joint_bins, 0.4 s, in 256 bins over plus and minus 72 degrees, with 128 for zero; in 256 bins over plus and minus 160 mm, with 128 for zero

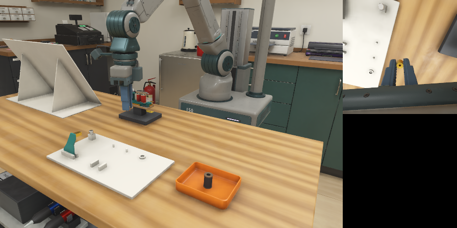R joints 19 28 16 97 -9 56 -112, 575 -63 116, 1 0 -100, -93 -37 -1, 13. Torso joints 453. Base. Camera 1090 414 353, -79 -50 -36, -54 84 1

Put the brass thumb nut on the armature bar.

145 110 129 147 133 125 104 0 128 128 128 128
